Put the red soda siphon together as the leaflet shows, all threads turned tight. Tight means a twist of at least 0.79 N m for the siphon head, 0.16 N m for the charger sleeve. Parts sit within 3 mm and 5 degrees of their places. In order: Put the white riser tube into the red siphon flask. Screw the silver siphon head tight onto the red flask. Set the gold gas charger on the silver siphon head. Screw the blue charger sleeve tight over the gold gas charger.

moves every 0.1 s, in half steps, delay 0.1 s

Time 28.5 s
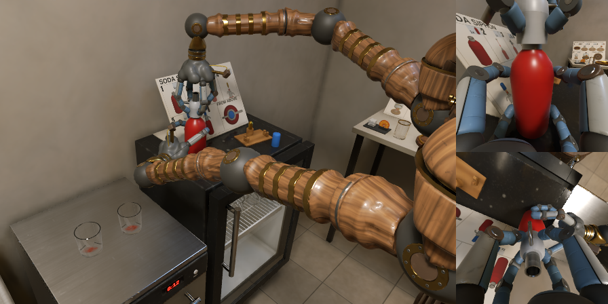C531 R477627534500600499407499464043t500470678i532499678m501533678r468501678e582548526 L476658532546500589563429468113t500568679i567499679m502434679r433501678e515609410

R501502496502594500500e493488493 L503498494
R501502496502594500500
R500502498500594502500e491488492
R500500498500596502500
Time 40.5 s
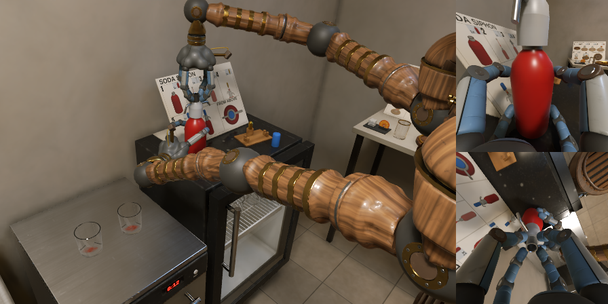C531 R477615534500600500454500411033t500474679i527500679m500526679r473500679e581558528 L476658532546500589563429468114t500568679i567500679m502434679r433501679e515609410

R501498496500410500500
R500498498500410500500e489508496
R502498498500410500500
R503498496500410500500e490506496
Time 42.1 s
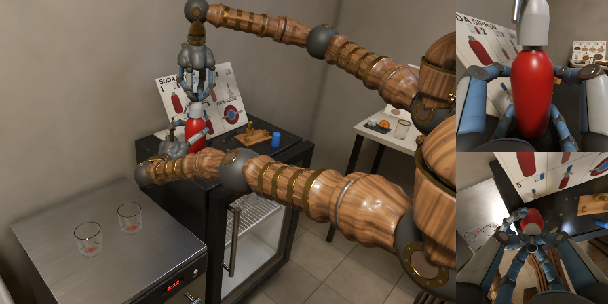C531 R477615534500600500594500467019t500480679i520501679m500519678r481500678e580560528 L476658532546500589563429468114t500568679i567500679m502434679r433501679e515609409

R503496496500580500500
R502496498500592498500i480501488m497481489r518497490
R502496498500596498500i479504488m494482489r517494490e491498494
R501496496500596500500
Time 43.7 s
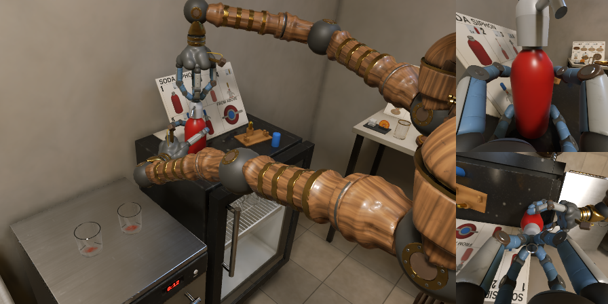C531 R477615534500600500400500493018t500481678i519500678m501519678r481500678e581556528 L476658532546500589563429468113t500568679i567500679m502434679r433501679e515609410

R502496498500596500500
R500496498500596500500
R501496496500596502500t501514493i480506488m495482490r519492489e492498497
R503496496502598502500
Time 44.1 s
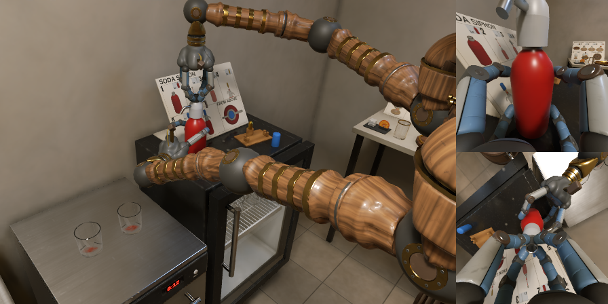C531 R477615534501600500416501554018t500481678i519500678m500519678r481500678e581555527 L476658532546500589563429467113t500568679i567500679m502434679r433501679e515609410

R503496496500598500500e493492495
R500496498500596500500
R500496498500596500500
R503496496500596500500e493494495
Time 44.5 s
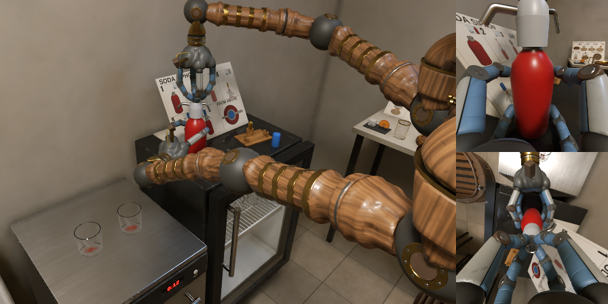C531 R477615534500600500482500598018t500481679i519501678m500519678r481499678e581552527 L476658532546500589563429467113t500568679i567500679m502434679r433501679e515609410

R503496496500596500500
R503496496502598500500
R501496496502598500500e491496494
R501496496502588500500t500508496i489502494m498489494r511496494
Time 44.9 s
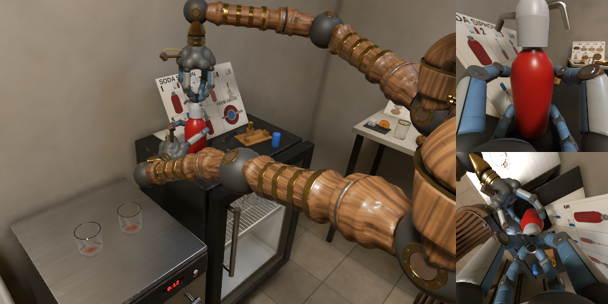C531 R477615534501600500552500585018t500481679i519501678m500519678r480499678e581551527 L476658532546500589563429467113t500568679i567500679m502434679r433501679e515609410

R501496496500574502500t500501500i499500500m500499500r501500500e495492495
R503496496500552502500t500499500i501500500m500501500r499500500
Rt500498500i501501500m499501500r499499500
R501498496500492500500t500498499i501501499m499502499r498499499
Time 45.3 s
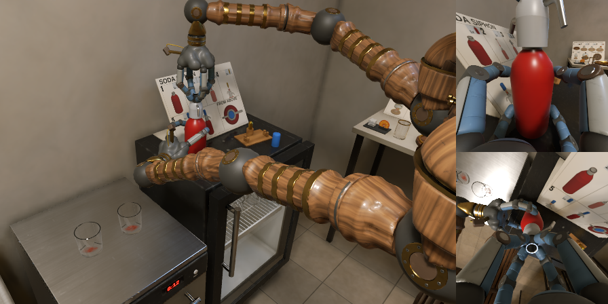C531 R477615534500600500588500548021t500480679i520500679m501521679r479500679e582548526 L476658532546500589563429467113t500568679i567500679m502434679r433501679e515610410

R500498498500466500500t500498499i502501499m499502499r498499499
R501498496500442500500t500493500i508500500m500508500r492500500
R503498496502422500500t500487500i514500500m500513500r487501500e488516500
R501498496500410500500t500485501i516500501m500516501r484501501
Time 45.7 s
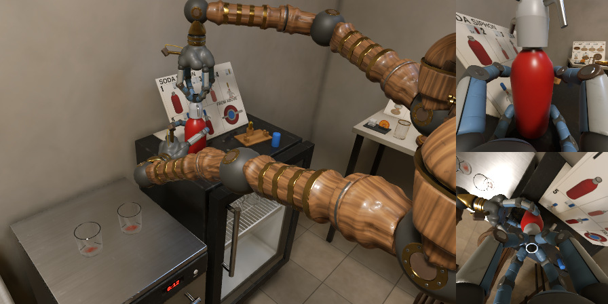C531 R477615534500600500577500564028t500476679i523501678m500524678r476499678e582549527 L476658532546500589563429468114t500568679i567500679m502434679r433501679e515609410

R501498496500406500500t500489500e488514498
R501500496500406500500
R503496496500406500500e486514498
R502498498500406500500
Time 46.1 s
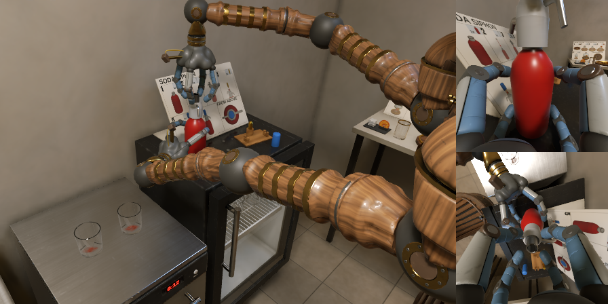C531 R477615534500600500526500596057t500461679i538501679m500538679r462500679e581552527 L476658532546500589563429468114t500568679i567500679m502434679r433501679e515609410

R500498498502406500500e490510496
R501500496502406500500
R501496496500406500500
R501498496500408498500e489512496
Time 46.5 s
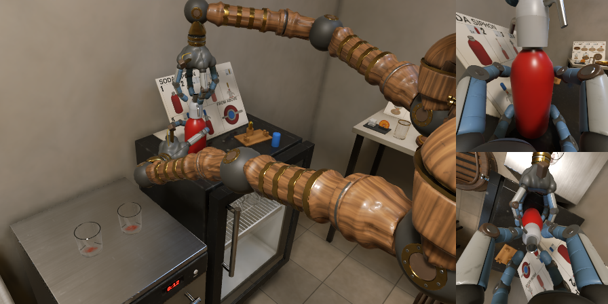C531 R477615534500600500448500586059t500460679i539501679m500540679r460500679e581553527 L476658532546500589563429468114t500568679i567500679m502434679r433501679e516609410

R501498496500408500500
R501498496500406500500e492508497
R502498498500406500500
R502496498502406500500
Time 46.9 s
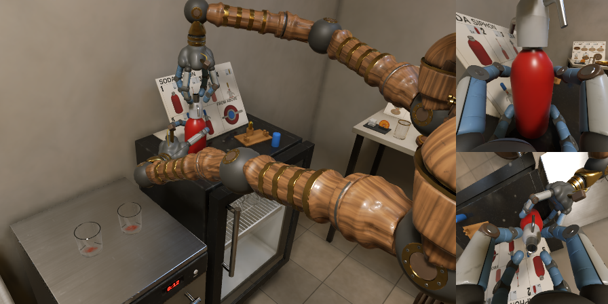C531 R477615534500600500405500531060t500460679i539501679m500540679r460500679e581555528 L476658532546500589563429468114t500568679i567500679m502434679r433501679e515609410

R501498496502406500500e490508496
R501498496500406498500
R501496496500406498500
R501498496500406500500e488512498
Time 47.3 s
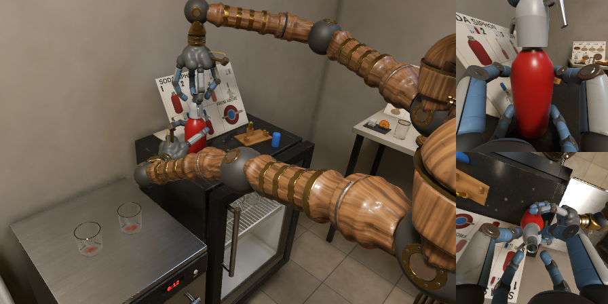C531 R477615534500600500408500461060t500460679i539501679m500540679r460500679e581556528 L476658532546500589563429468114t500568679i567500679m502434679r433501679e516609410

R503500496500406500500
R503498496500408500500e492506497
R501498496500408500500
R500496498500406500500e491504494
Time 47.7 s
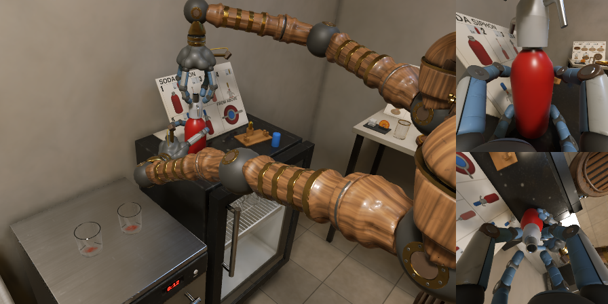C531 R477615534500600500456500410060t500460679i539501679m500540679r460500679e580558528 L476658532546500589563429468114t500568679i567500679m502434679r433501679e515609409

R501498496500406500500
R503498496502406502500
R503498496500410502500e494508499
R502498498500424500500
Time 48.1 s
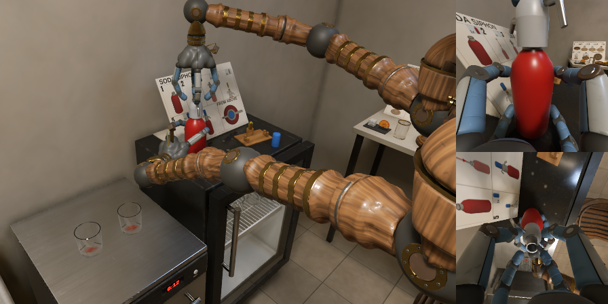C531 R477615534500600500526500403060t500460679i539501679m500540679r460500679e580559528 L476658532546500589563429468114t500568679i567500679m502434679r433501679e516609410

R501496496502444500500
R501498496502470500500
hold
hold
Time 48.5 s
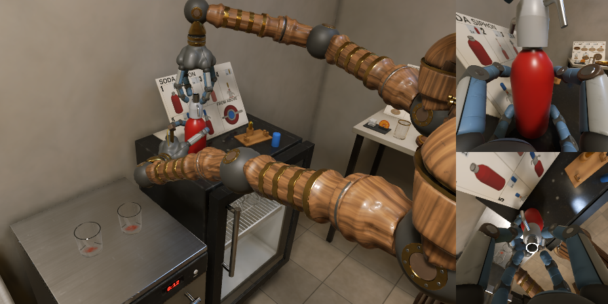C531 R477615534500600500563500423060t500460679i539501679m500540679r460500679e581560528 L476658532546500589563429468114t500568679i567500679m502434679r433501679e515609410

R501498496500482500500
R501498496500460500500e490502496 Lt501485498i478506496m491520496r520493496
R501498496500452500500 Lt501475495i464506491m491534491r534493492
R503498496500456500500 Lt501471493i459506488m491539488r539493489
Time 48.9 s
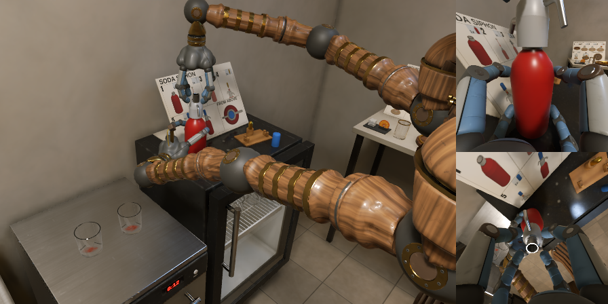C531 R477615534500600500572500430060t500460679i539501679m500540679r460500679e580560528 L476658532546500589563429468113t500568679i567500679m502434679r433501679e515609410

R503510496500472500500 Li459507488
R502522498 Lr538492489
R502540500e496520499 Lr537491489
R500550498t500503500i496499500m500497500r504500500 Lr537490489e488510488
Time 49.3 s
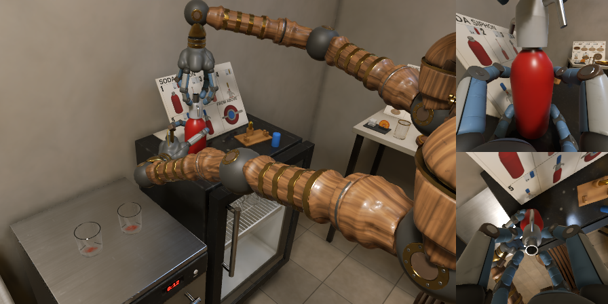C531 R477617534500600500588500452060t500460679i539501679m500540679r460500679e581562529 L476658532546500589563429467111t500566678i566499679m502436678r436503678e515609409

R500542498t500505500i494499500m500495500r506500500
R501526496t500505500i494500500m500495500r506500500
R503512496t500505500i494500500m500494500r506500500 Li459509487m490538488r536489489
Rt500505500i494500500m500494500r501500500
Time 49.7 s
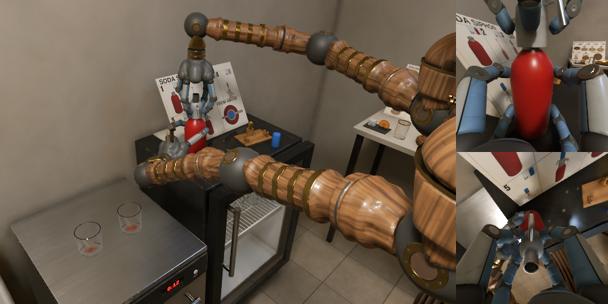C531 R477627534500600500587500451051t500465679i534500679m500536679r465500679e581565529 L476658532546500589563429467110t500566678i566499679m502436678r436502678e515609410

Rt500502500i494500500m500494500r500500499
R501500496500504500500t500505498i492500496m500492497r510500496
R501500496500524500500t500515492i478500488m500478488r526500488
R501498496500546500500t500524487i466500479m500466479r538500479
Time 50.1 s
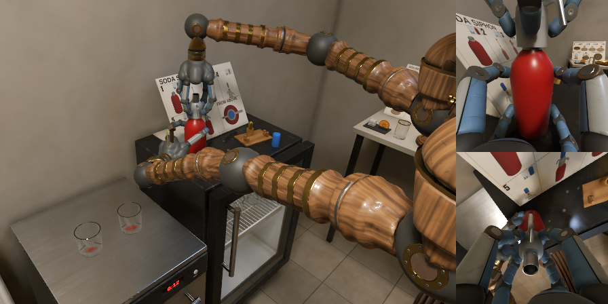C531 R477627534500600500587500450046t500467679i531500680m500532680r465500679e581566529 L476658532546500589563429467110t500566678i566499679m502436678r436502678e515609410

R500498498500568500500t500526485i463502476m498463476r540499476 Lt501473493i459510487m489538488r536488489
R500496498500584500500t500525486m496464477e490502496
R500496498500590500500i463503477r538497477 Le490512488
R500496498500590500500m494464478e491496494
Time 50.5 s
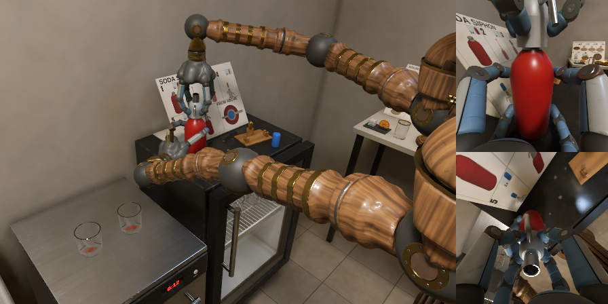C531 R477627534500600500554500416042t500469678i530498678m503531678r468502679e581567529 L476658532546500589563429467110t500566678i566499679m502436678r436502678e514609409

R502496498500592500500t500524487i463504477 Lt501473493i459511487r536487489e491512490
R502496498500592500500
R500496498500592498500m494464478r538496478
R500496498500592498500
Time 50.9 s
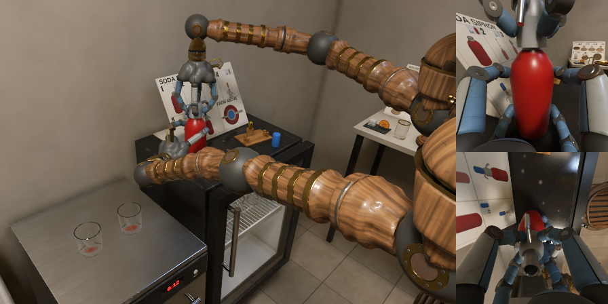C531 R477627534500600500489500401042t500469678i530499678m503531678r468502679e582565529 L476658532546500589563429468110t500566678i566499679m502436678r436502678e515609409

R500496498502590500500e489504496 Lt501473493i459512487m488538488r536486489
R502496498502590500500m493464478e490498496
R502496498500592500500
R502496498500592500500i463504477m492464477r538495477e489502496
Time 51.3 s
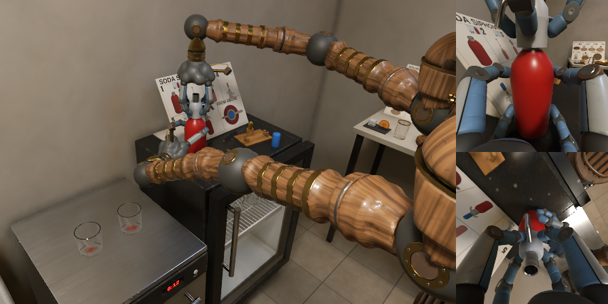C531 R477627534500600500428500430042t500469678i530499678m502531678r468501679e581566529 L476658532546500589563429468110t500566678i566499679m502436678r436502678e514609409

R502496500500592500500e491496494 Le491512490
R502496498500592500500 Lt501473494i459513487r536485489
R502496500500592500500e495500495
R502496500500590500500 Le490514488
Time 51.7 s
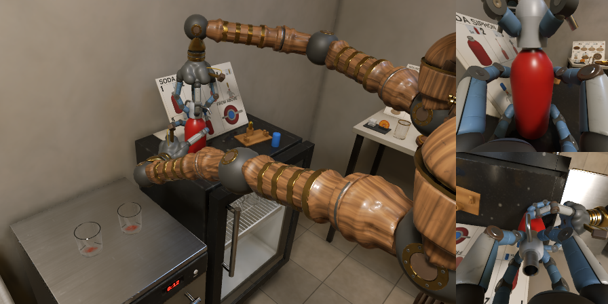C531 R477627533500600500400500492042t500469678i530499678m502531678r467500679e581565529 L476658532546500589563429468110t500566678i566499679m503436678r436502678e515609410

R502496500500590500500
R502496498500592500500i463505477m492464477
R502496498502592500500e490500496
R502496498502592500500 Lt501473494i459513487m486538489r536484489
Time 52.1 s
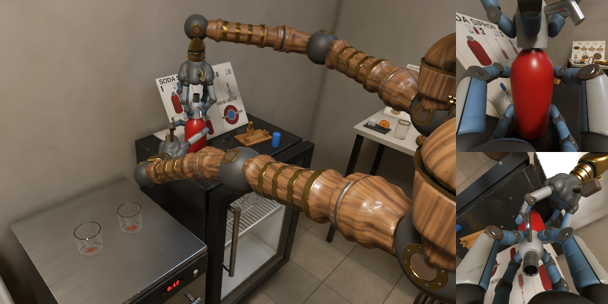C531 R477627534500600499418500557042t500469678i529499678m501531678r467500679e581565529 L476658532546501589563429468110t500566678i566499679m503436678r436502678e515609410

R502496498500592500500e490500496
R504496499500592500500
R504496499500590500500e490496496
R504496499500586500500
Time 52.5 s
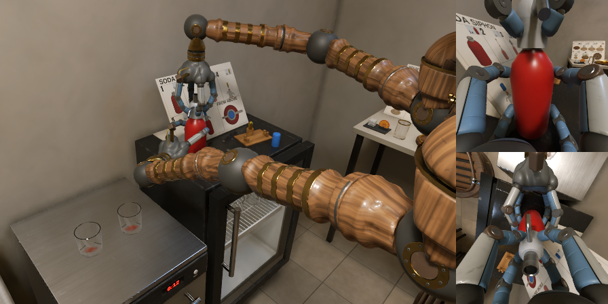C531 R477627534500600500465500594042t500469678i529500678m501531678r467500679e581564529 L476658532546500589563429467110t500566678i566499679m503436678r436502678e514609409

R502496498500566500500
R502496498502544500500i464506477m490464477r539495477 Lt501473494i459514487m486538488r536483489
R503496496502538500500e490498496 Lt501473494
R502496498502544500500i464509477r538492477 Lt501473494m485539488
